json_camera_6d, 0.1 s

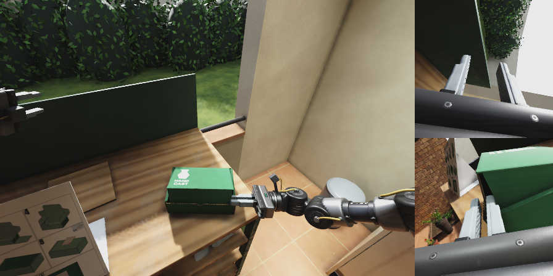R 91 215 619, -100 -1 1, 1 -40 91, 9. L -512 -105 538, 4 -40 91, 22 -89 -40, 40. Base. Head 3 39. Camera 1510, 0 -78 -63
{"right": {"position": [0.091, 0.215, 0.619], "rotation": [0.004, -0.915, -0.404, 0.012, -0.404, 0.915], "gripper": 0.009}, "left": {"position": [-0.512, -0.105, 0.538], "rotation": [-0.974, -0.220, -0.049, 0.221, -0.889, -0.402], "gripper": 0.040}, "base": [0.000, 0.000, 0.000], "head": [0.050, 0.680]}

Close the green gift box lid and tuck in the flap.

{"right": {"position": [0.123, 0.215, 0.618], "rotation": [0.004, -0.918, -0.397, 0.013, -0.397, 0.918], "gripper": 0.010}, "left": {"position": [-0.511, -0.106, 0.537], "rotation": [-0.974, -0.221, -0.050, 0.222, -0.888, -0.402], "gripper": 0.040}, "base": [0.000, 0.000, -0.001], "head": [0.048, 0.680]}
